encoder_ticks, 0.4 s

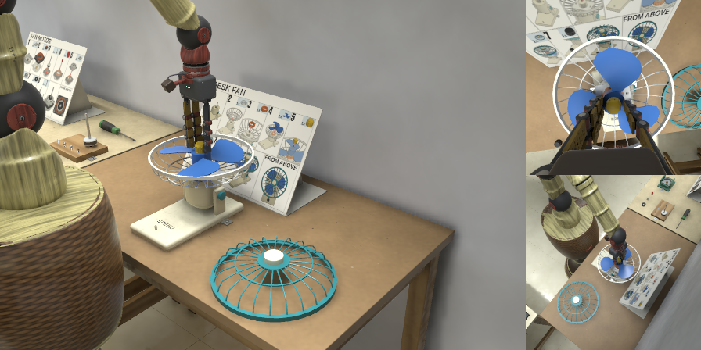R joints -7 -1 35 108 0 37 0, 471 55 208, 0 0 -100, 12 -99 0, 41. Torso joints 252. Camera -146 -1129 779, 50 74 -45, 82 -57 0
1968,2035,2447,3282,2048,2474,2046,41,252

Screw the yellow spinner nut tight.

1968,2034,2447,3282,2048,2475,1749,16,252
